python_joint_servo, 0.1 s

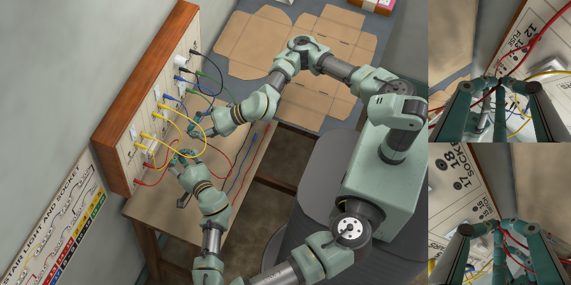R joints 69 28 -78 120 48 -85 -29, 572 6 195, 75 41 -52, -63 66 -40, 7, tips 0 -13 147, 11 3 144, -9 3 143. L joints 77 54 -93 125 19 -41 -22, 566 107 216, 75 -58 -32, 66 69 29, 8, tips 0 13 147, 12 -5 145, -9 -4 144. Torso joints 366. Base. Camera 155 766 1660, 20 -45 -87, -91 -41 0
right.servo_j([1.203, 0.494, -1.353, 2.103, 0.836, -1.482, -0.510])
right.gripper.move(0.007)
right.move_thumb(0.000, -0.013, 0.147)
right.move_index(0.011, 0.003, 0.144)
right.move_middle(-0.009, 0.003, 0.143)
left.servo_j([1.343, 0.946, -1.627, 2.183, 0.334, -0.719, -0.388])
left.gripper.move(0.008)
left.move_thumb(0.000, 0.013, 0.147)
left.move_index(0.012, -0.005, 0.145)
left.move_middle(-0.009, -0.004, 0.144)
torso.move(0.366)
base.move(0.000, 0.000, 0.000)

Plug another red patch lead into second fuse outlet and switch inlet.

right.servo_j([1.189, 0.522, -1.343, 2.000, 0.714, -1.132, -0.728])
right.gripper.move(0.000)
right.move_thumb(0.000, -0.013, 0.146)
right.move_index(0.002, 0.002, 0.140)
right.move_middle(-0.001, 0.002, 0.139)
left.servo_j([1.282, 0.927, -1.579, 2.026, 0.214, -0.467, -0.424])
left.gripper.move(0.000)
left.move_index(0.004, -0.005, 0.141)
left.move_middle(-0.002, -0.004, 0.140)
